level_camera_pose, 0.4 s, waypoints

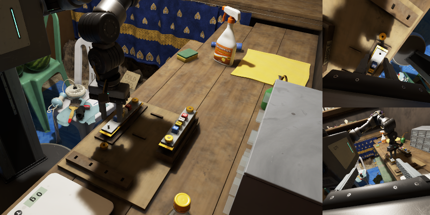R -498 323 444, 61 20 77, 78 2 -63, 110. L -131 556 657, 0 100 0, -98 0 22, 41. Camera 655, 3 61 79, 100 -5 0
R375581361561520577578502437110 L467639414500600500402500522041

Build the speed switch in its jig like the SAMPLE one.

L462645402500600500400500506041
